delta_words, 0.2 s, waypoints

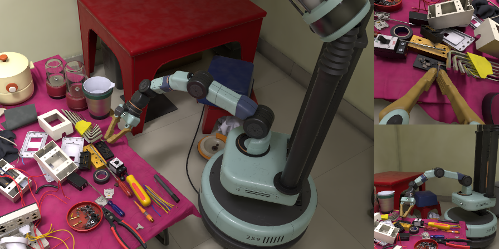R -189 1077 1042, -57 70 -43, -63 -3 77, 2. Camera 1391, 5 69 72, 100 -8 0

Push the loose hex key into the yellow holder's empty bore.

R left 5 away 6 tipaway 0 close 2
